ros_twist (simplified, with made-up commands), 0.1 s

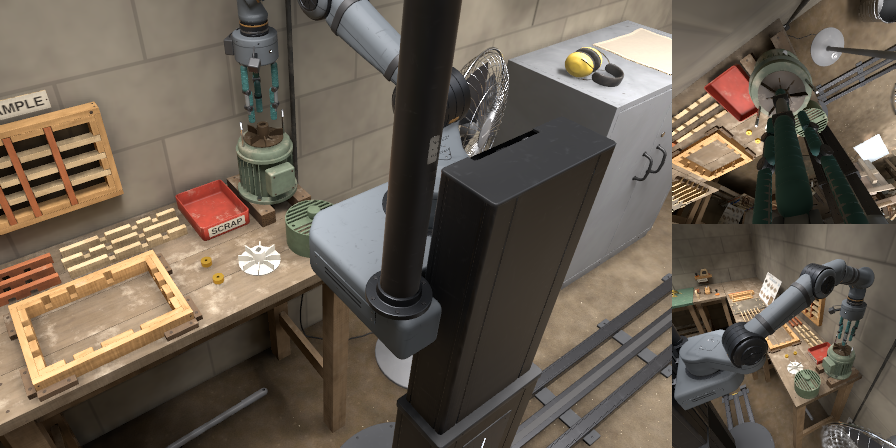R 669 -25 266, 0 0 -100, 19 -98 0, 46. Base. Camera -424 538 915, 63 -45 -64, -58 -81 1

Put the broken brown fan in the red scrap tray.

twist: {linear: {x: 0.003, y: 0.004, z: -0.093}, angular: {x: 0.00, y: 0.00, z: 0.00}}
gripper: {position: 0.046}
cmd_vel: {linear: {x: 0.000, y: 0.000}, angular: {z: 0.00}}
